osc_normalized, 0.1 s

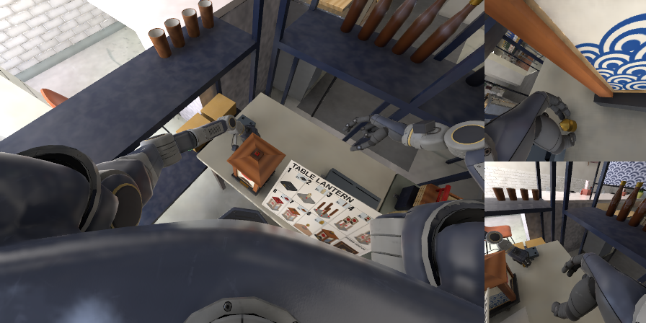R 423 -320 333, -8 49 -87, 98 18 0, 58, tips 15 10 125, 24 83 125, 7 83 125, -10 40 66, -21 39 60. L 545 26 22, 17 4 -98, -23 97 0, 32, tips 15 -23 125, 24 -70 125, 6 -71 125, -10 -40 66, -22 -39 60. Base. Head 8 67. Camera 91 6 806, 38 5 -92, 14 -99 0

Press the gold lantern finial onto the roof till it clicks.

[0.000, 0.000, 0.000, 0.000, 0.000, 0.000, -0.21, 0.000, 0.000, 0.000, 0.000, 0.000, 0.000, 0.000, 0.000, 0.000, 0.000, 0.000, 0.000, 0.000, 0.000, 0.000, 0.000, 0.000, 0.000, 0.000, 0.000, 0.000, 0.54, 0.000, 0.000, 0.000, 0.000, 0.000, 0.000, 0.000, 0.000, 0.000, 0.000, 0.000, 0.000, 0.000, 0.000, 0.000, 0.000, 0.000, 0.000, 0.000, 0.000]
